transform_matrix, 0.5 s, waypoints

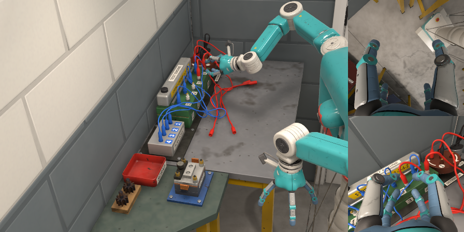R 515 -503 976, 77 -56 -30, -48 -20 -85, 40, tips 0 -26 123, 26 0 123, 0 27 123, -27 0 123. L 328 346 984, -1 -1 -100, -1 -100 1, 126, tips 0 73 123, 73 0 123, 0 -73 123, -73 0 123. Base. Camera 528 1243 1881, 8 -83 -55, -100 -4 -9
right matrix: -0.415 -0.482 0.772 0.515 -0.804 -0.203 -0.559 -0.503 0.426 -0.852 -0.303 0.976; gripper: 0.040; thumb: 0.000 -0.026 0.123; index: 0.026 0.000 0.123; middle: 0.000 0.027 0.123; ring: -0.027 0.000 0.123
left matrix: 1.000 -0.006 -0.005 0.328 -0.006 -1.000 -0.005 0.346 -0.005 0.005 -1.000 0.984; gripper: 0.126; thumb: 0.000 0.073 0.123; index: 0.073 0.000 0.123; middle: 0.000 -0.073 0.123; ring: -0.073 0.000 0.123
base: 0.000 0.000 0.000

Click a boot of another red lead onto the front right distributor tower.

right matrix: -0.677 -0.226 0.701 0.479 -0.703 0.482 -0.523 -0.518 -0.219 -0.847 -0.485 0.975; gripper: 0.039; thumb: 0.000 -0.027 0.123; index: 0.026 0.000 0.124; middle: 0.000 0.026 0.123; ring: -0.026 0.000 0.123
